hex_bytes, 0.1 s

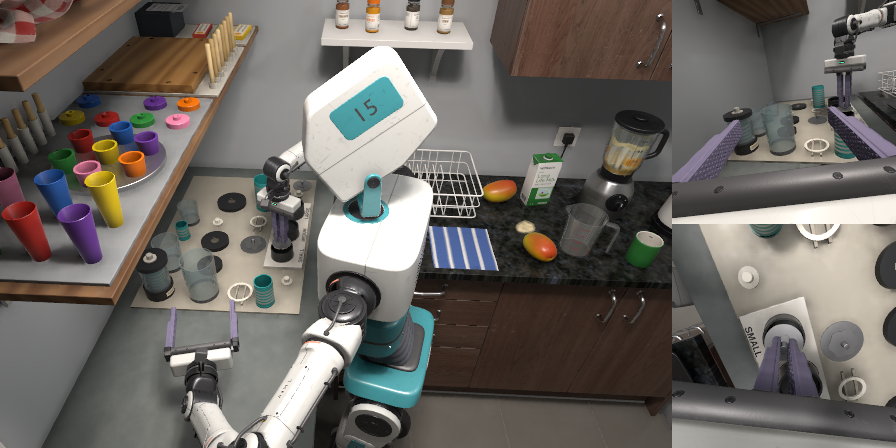R -161 1008 1144, -1 100 0, -88 -1 47, 11. L -313 917 770, -19 0 98, 98 0 19, 128. Base. Camera 1105, 1 64 77, 100 -1 0

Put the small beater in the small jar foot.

800800800800800800EE8800800800800800800000800800800
